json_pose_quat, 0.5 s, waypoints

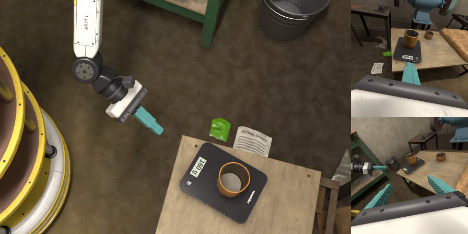R 576 -141 227, 41 80 -44, 84 -52 -17, 110. L 567 257 141, 81 -16 -57, -20 -98 -2, 0. Camera 731 -121 1319, -10 34 -93, 92 38 4
{"right": {"position": [0.576, -0.141, 0.227], "rotation": [0.316, -0.763, -0.373, -0.423], "gripper": 0.110}, "left": {"position": [0.567, 0.257, 0.141], "rotation": [0.040, 0.881, -0.093, 0.461], "gripper": 0.000}}

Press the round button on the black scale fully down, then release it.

{"right": {"rotation": [0.316, -0.762, -0.373, -0.424]}, "left": {"position": [0.674, 0.193, 0.082], "rotation": [0.059, 0.907, -0.152, 0.388]}}
